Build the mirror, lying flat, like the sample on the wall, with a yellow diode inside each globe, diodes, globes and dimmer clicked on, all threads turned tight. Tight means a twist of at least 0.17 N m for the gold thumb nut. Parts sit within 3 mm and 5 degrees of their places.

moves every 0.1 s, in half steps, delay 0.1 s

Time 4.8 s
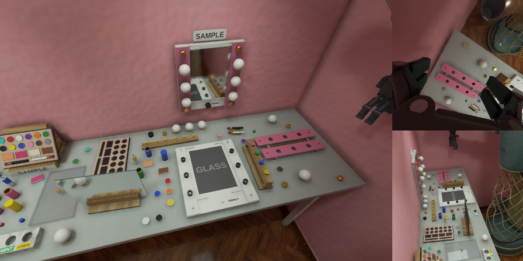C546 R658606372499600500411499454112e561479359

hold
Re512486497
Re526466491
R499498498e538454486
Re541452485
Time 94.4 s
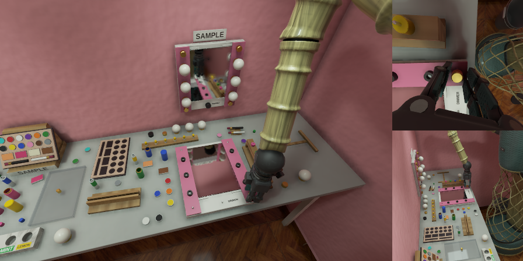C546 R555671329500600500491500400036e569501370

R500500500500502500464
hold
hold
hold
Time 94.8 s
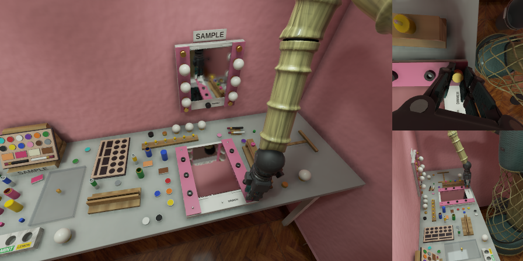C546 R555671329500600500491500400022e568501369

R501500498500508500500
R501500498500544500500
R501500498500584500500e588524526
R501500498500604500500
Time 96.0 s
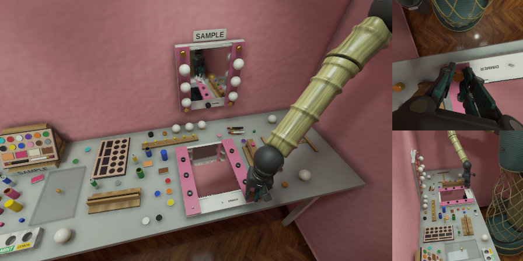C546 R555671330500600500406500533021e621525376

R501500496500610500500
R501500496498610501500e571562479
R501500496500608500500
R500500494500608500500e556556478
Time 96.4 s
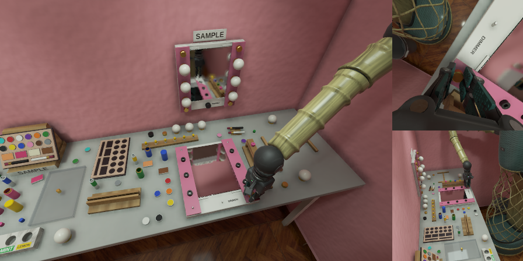C546 R555671330500600501459500591021e638538372

R500500494500610500500
R500500494498610501500
R500502494498612501500e544546478
R500502494500612500500
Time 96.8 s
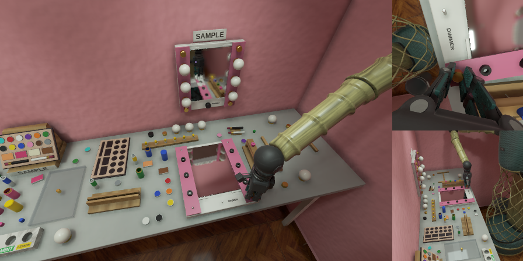C546 R555671330500600500536500593022e648548368

R500502494500612500500
R500502494498612501500e532540479
R500502494498612501500
R500500494500612500500
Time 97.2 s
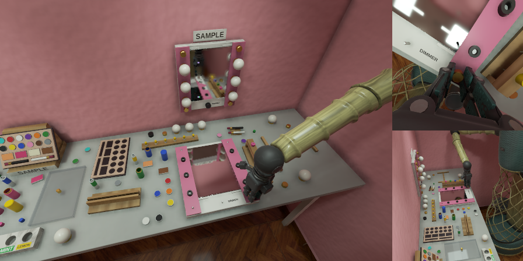C546 R555671330500600500592500539022e655556364

R500500494500612500500e523536479
R500500494498612501500
R500500494498612501500
R500500494498612499500e520530482
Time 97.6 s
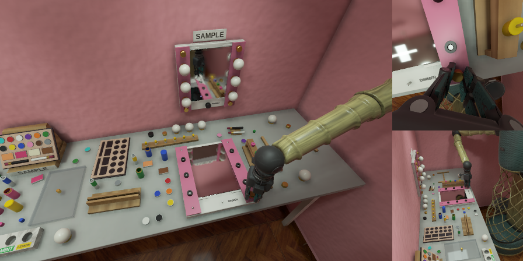C546 R555671330500600500592501461022e660563360

R501500496498606499500
R500502494498568501500
R500502494500528500500
hold
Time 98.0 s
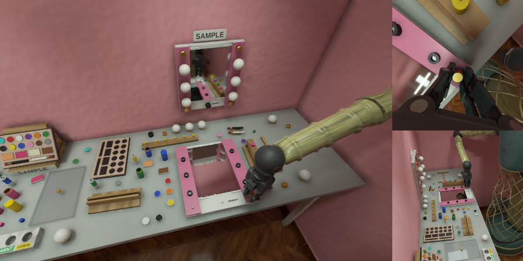C546 R555671330499600500555501416021e664568357

hold
R500500494498502499515
hold
hold
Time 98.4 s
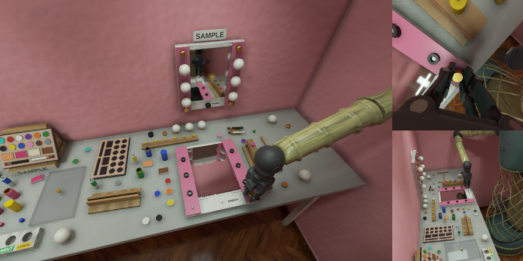C546 R555671330500600500554500416026e664568357

hold
hold
hold
R498470501
R493440504500498500488
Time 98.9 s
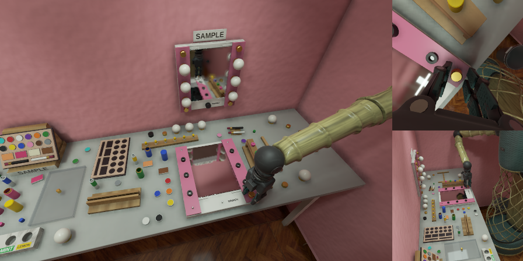C546 R555671329500600500553500415036e663568357

R476428519500494500500e498472509
R460436536500488500500
R440458552500480500500
R424482564500476500500
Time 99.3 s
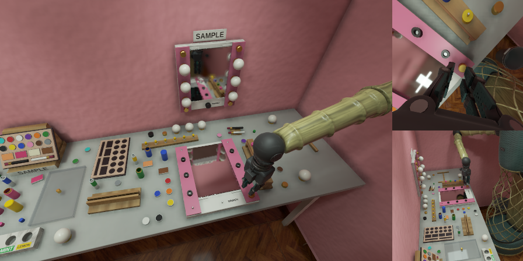C546 R551658333500600500557500418024e663563359

R418496570500474500500
R416498571500474500500e424500533
R418498570502474499500e423504529
R420500570502474499500
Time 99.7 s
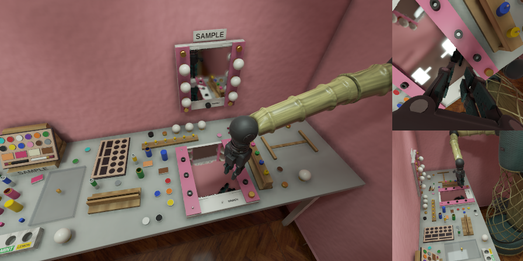C546 R534655348500600499572499430024e647561367

R420500570501474502500
R418500570501474502500
R418498570502476501500
R420500570502476501500e423502515
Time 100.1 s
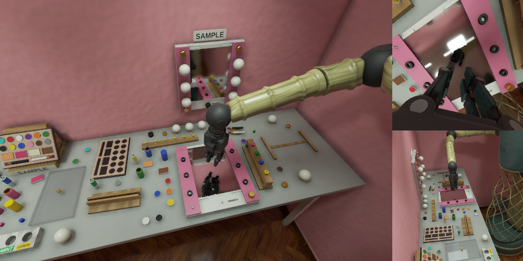C546 R516656363500600499584499446024e630560373

R418498570502474501500e427504512
R418500570501474502500e420506510
R418500570501474502500e419502508
R420500570502474501500e421500505
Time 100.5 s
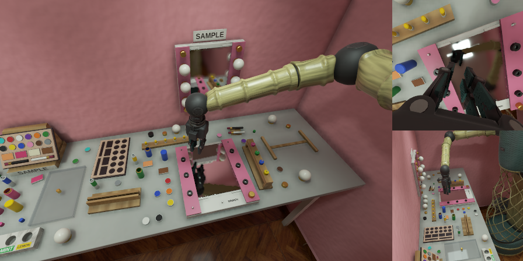C546 R499655379500600499593499463024e613560375

R420498570502474501500e416502502
R420498572502476501500e415506498
R425500574502482501500e420506495
R437504573502490501500e421512492
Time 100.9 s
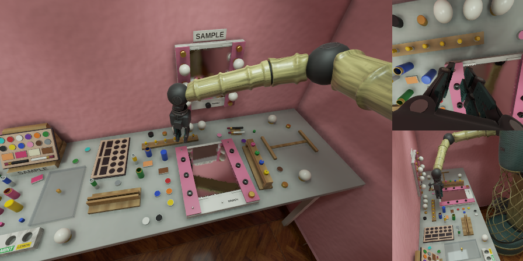C546 R481655394500600499598499481024e594561376

R456516560502496499500
R474530540
R489534520502500501500
R498530507
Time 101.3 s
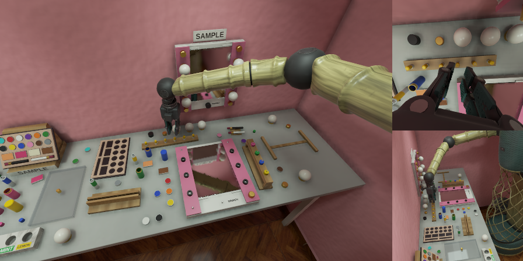C546 R471659407501600499599499486024e580564374

R502524499
R501516498
R500508500
hold
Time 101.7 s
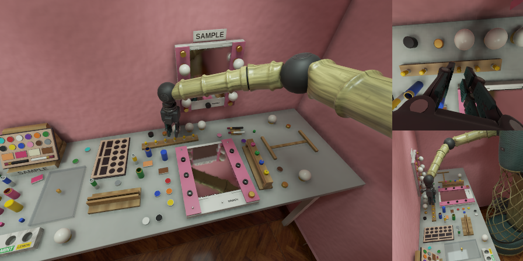C546 R470664408500600499599500486024e578566373

hold
hold
hold
R503518497
R505536495
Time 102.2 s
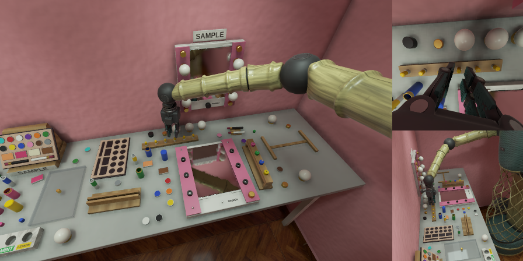C546 R470664408500600500599500486024e578567373

R505540495
R504532499
R502528499
R500522500
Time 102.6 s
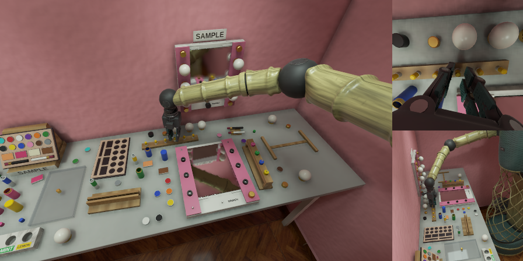C546 R471672407500600499599500486024e578570372

R500512500
hold
hold
R499500498500500500482
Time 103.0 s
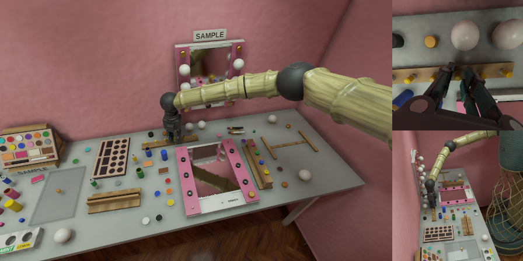C546 R471675407500600500599500486024e577572371

hold
R500500500
hold
hold
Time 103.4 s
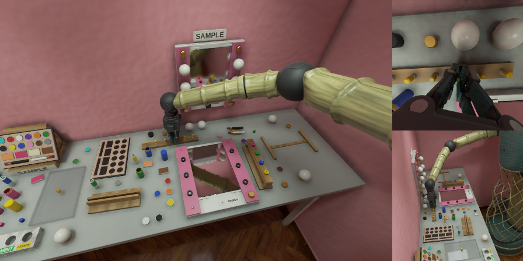C546 R471675407500600500599500486008e577572371

hold
R500468500
R499436498
R503412497
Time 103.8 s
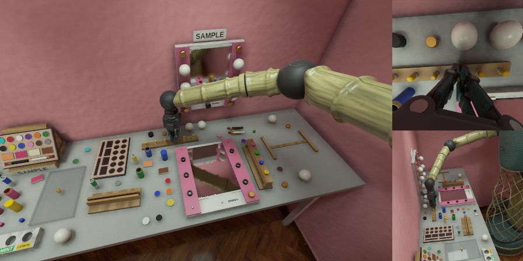C546 R471671407500600500599500486007e578571372

R511412489500498500500e533458516
R534424472500484500500
R560446453499470498500
R577470442499462498500
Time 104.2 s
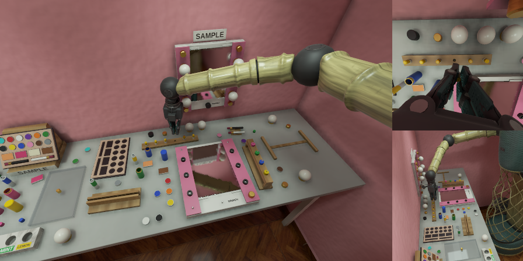C546 R476654403500600501600500494007e586561375

R585490433498458499500
R589500430498458501500e593494499
R589502430498458501500
R588502428498458499500
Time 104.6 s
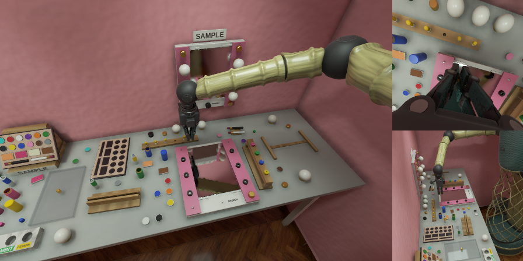C546 R495651389500600501597500524007e606556377

R588502428498458499500
R588502428498460499500e584492488
R589502430498458499500e583496484
R589500430498458499500e582490482
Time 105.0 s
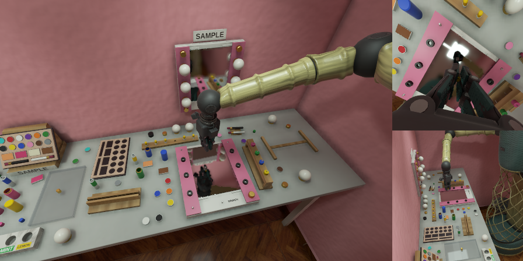C546 R513651374500600501585500552007e625553375

R589500430498458499500e577490479
R586500429499458498500
R587502431499458498500
R587504431498458499500
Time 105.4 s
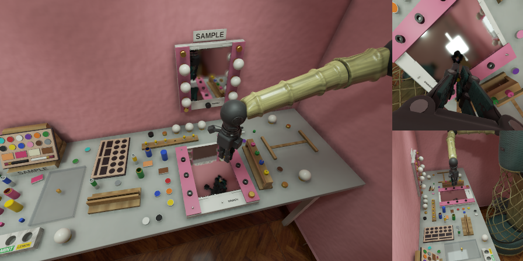C546 R532651359500600501565499576007e642551370

R583508434498460499500e576496469
R566518447498466501500e559506472
R546530463500476500500
R527538478499488498500
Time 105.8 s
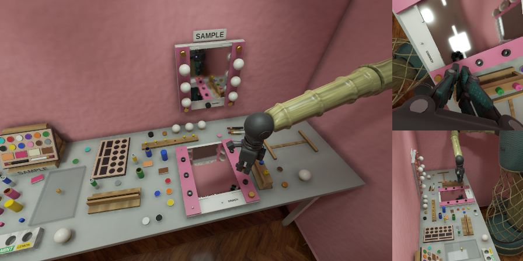C546 R548654347499600501542500591007e658550364

R513538488
R507534494
R503530497
R499520498
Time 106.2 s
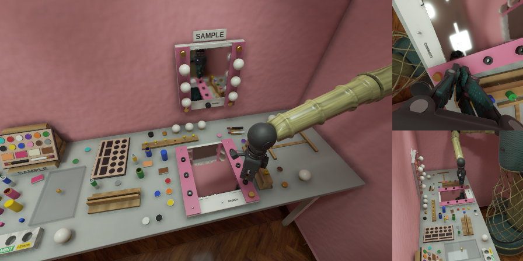C546 R551662344500600500539500592006e659553363

R499512498
R500508500
hold
R500500500500498500500
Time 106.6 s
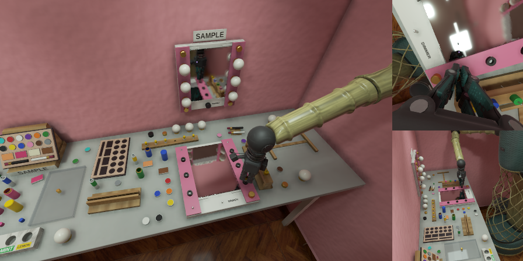C546 R551665344500600500539500592006e658555363

hold
R498500499
hold
hold
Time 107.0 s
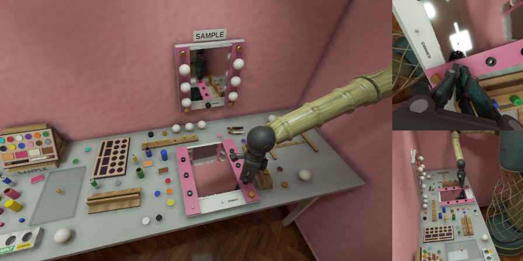C546 R551665344500600500539500592006e658555363

hold
R504500499
R506502500
hold
R500504500500498500500
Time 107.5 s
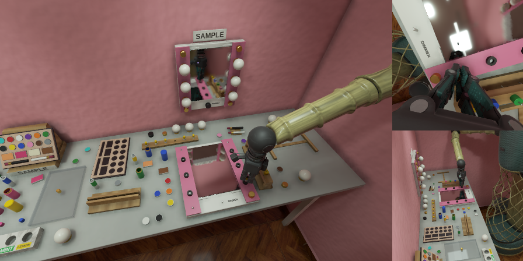C546 R552665345500600500539500592006e659555363

R498508499500480500500e500506500
R499512498500460500500
R499512498500448500500
R500512500500442500500
